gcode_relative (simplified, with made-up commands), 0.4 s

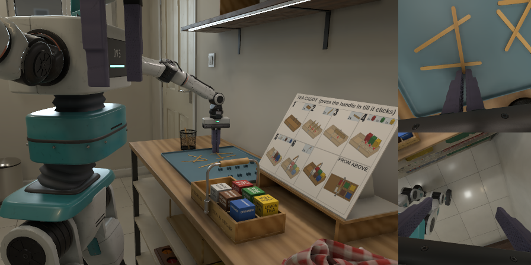R 288 -360 417, 0 0 -100, 0 -100 0, 128. L 367 698 16, 0 0 -100, -94 -33 0, 6. Base. Camera 454 -798 432, -11 97 -21, 99 11 1

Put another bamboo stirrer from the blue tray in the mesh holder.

T2 G91 G1 X-0.1 Y-0.2 Z19.0 A0.0 B0.0 C0.0 S0.0
